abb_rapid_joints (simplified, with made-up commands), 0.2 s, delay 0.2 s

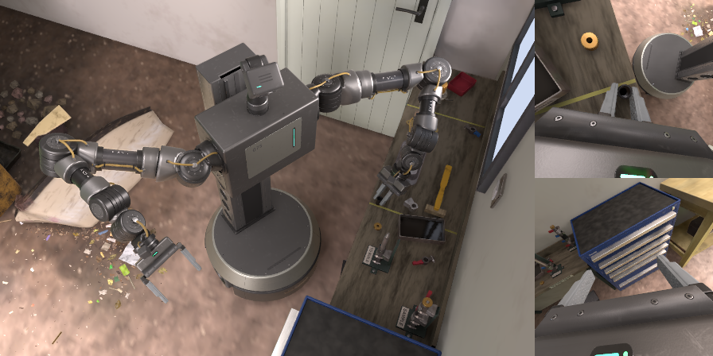R joints 62 129 -51 144 -28 6 -62, 352 -467 334, 83 20 -53, 20 -98 -6, 110. L joints 92 72 -116 126 -46 6 -129, 368 304 25, 1 -51 -86, -100 -2 0, 22. Torso joints 597. Base. Camera 891 -504 1560, -46 29 -84, 57 82 -4
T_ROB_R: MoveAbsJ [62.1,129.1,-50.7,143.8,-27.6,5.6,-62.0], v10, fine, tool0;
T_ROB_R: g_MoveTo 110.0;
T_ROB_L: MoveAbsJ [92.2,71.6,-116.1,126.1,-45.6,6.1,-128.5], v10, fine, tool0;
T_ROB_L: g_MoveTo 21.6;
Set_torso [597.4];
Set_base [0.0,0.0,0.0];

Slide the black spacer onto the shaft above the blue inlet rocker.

T_ROB_R: MoveAbsJ [62.2,129.1,-50.8,143.8,-27.6,5.7,-62.1], v10, fine, tool0;
T_ROB_L: MoveAbsJ [94.6,72.4,-114.7,127.7,-47.9,7.3,-126.0], v50, fine, tool0;
T_ROB_L: g_MoveTo 16.2;
Set_base [0.1,0.0,0.0];
